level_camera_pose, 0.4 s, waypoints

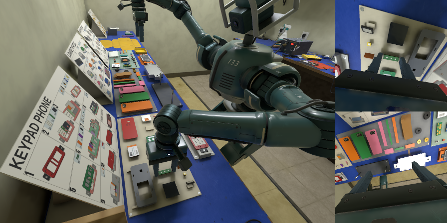R -140 200 945, 0 100 0, -30 0 95, 110. L 16 460 309, 0 100 0, -95 0 -30, 48. Base. Camera 480, 3 59 81, 100 -5 0
R465550486500600500470500595110 L504615327500600500405500470048 B500500500

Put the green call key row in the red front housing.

L504615327500600500405500470045
